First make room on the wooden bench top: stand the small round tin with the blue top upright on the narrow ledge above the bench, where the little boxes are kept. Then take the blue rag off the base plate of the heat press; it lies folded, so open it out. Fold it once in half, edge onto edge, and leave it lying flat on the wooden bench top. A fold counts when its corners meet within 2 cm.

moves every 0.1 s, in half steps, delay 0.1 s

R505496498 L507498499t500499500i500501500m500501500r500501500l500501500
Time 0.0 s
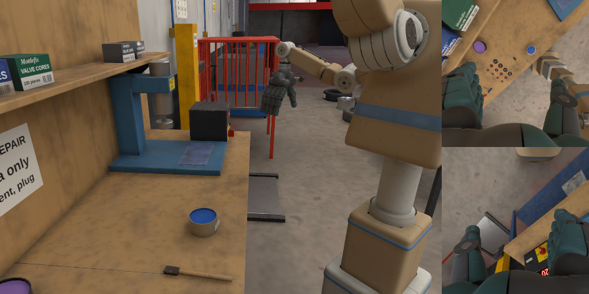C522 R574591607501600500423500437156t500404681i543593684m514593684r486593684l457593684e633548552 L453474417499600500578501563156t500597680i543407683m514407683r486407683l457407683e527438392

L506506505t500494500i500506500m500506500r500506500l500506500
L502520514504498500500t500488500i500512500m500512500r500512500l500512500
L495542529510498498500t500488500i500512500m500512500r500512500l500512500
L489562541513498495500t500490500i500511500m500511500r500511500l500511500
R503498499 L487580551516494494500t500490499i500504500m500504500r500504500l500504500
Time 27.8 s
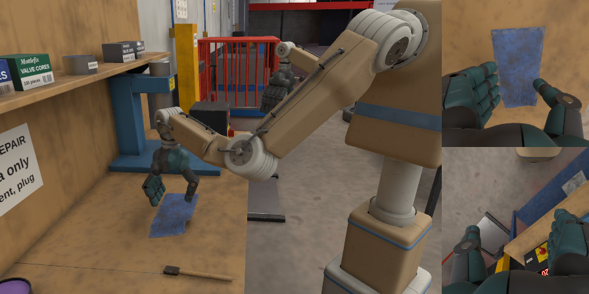C522 R574591607501600500423500437156t500404681i543593684m514593684r486593684l457593684e633548552 L458632465497600500599503490078t500554681i543450683m514450683r486450683l457450683e519570405

L504532502500498500500
L503526499
L503522499
L504520500
L504512500
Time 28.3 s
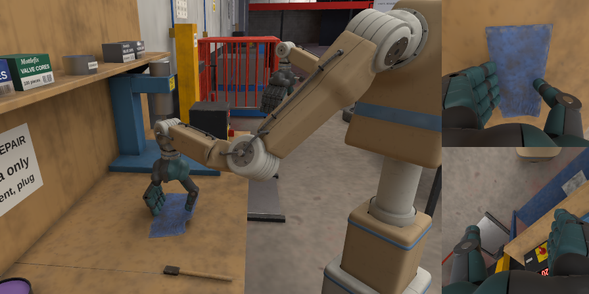C522 R574591607501600500423500437156t500404681i543593684m514593684r486593684l457593684e633548552 L458641466498600500600502491078t500554680i543450683m514450683r486450683l457450683e521571409

hold
hold
hold
L502502514
L501502529501500503500
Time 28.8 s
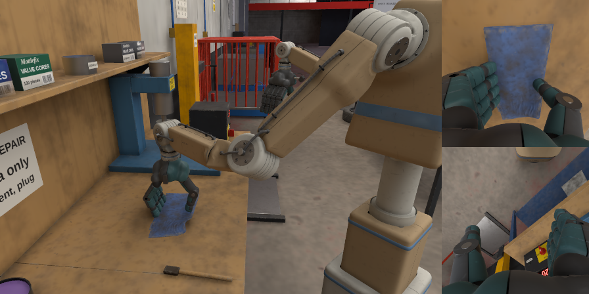C522 R574591607501600500423500437156t500404681i543593684m514593684r486593684l457593684e632548552 L458641466499600500600501491078t500554680i543450683m514450683r486450683l457450683e520571409

L503500541
L503500544499502502500l500499500
L505500545t500499500
L503500544
L503498544502500501500
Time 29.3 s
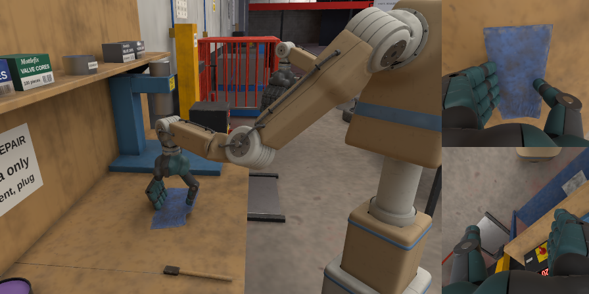C522 R574591607501600500423500437156t500404681i543593684m514593684r486593684l457593684e632548552 L458641477499600500599501489078t500554680i543450683m514450683r486450683l457450683e519569420

L503498544
L504498542
L503498535500502500500r500499500
L506498520
hold
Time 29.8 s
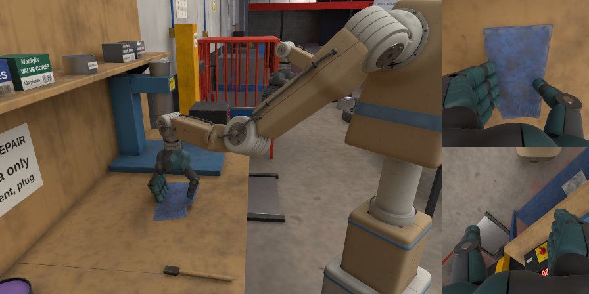C522 R574591607501600500423500437156t500404681i543593684m514593684r486593684l457593684e632548552 L457641488500600500599500489078t500553680i543450683m514450683r486450683l457450683e519566431

hold
hold
hold
L504498497501498503500
Lt500498500i500503500m500502500r500502500l500502500
